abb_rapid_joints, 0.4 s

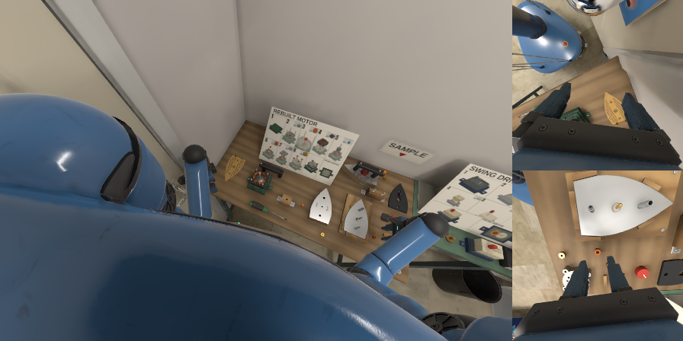R joints 33 7 92 0 -99 51, 416 -435 96, 0 1 -100, 99 11 0, 36. L joints 32 -14 125 0 -111 -70, 299 351 157, 1 0 -100, 61 79 0, 94. Torso joints 817. Base. Camera 88 26 903, 41 19 -89, 42 -91 0
T_ROB_R: MoveAbsJ [33.3,7.2,92.0,0.4,-99.4,50.5], vmax, fine, tool0;
T_ROB_R: g_MoveTo 35.6;
T_ROB_L: MoveAbsJ [32.1,-14.3,125.4,0.4,-110.8,-69.6], vmax, fine, tool0;
T_ROB_L: g_MoveTo 93.8;
Set_torso [817.2];
Set_base [0.0,0.0,0.0];

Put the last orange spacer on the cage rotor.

T_ROB_R: MoveAbsJ [33.6,7.1,87.9,0.2,-94.7,52.2], vmax, fine, tool0;
Set_base [0.0,0.1,0.0];
